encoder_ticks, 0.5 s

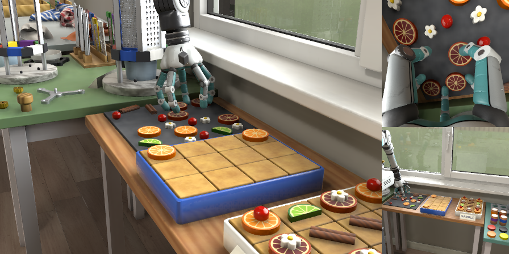R joints -16 75 68 -21 38 -75, 678 118 33, 7 -21 -97, -30 93 -22, 97, tips 0 -56 147, 54 -18 147, 33 45 147, -34 45 147, -54 -17 147. Torso joints 802. Base. Camera 212 -940 400, 38 85 -35, 91 -41 -1
1868,2903,2827,1806,2476,1195,97,0,-56,147,54,-18,147,33,45,147,-34,45,147,-54,-17,147,802,0,0,2048

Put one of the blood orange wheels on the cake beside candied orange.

1865,2899,2831,1803,2478,1199,87,0,-54,146,51,-16,146,32,43,146,-32,43,146,-51,-16,146,802,0,0,2048
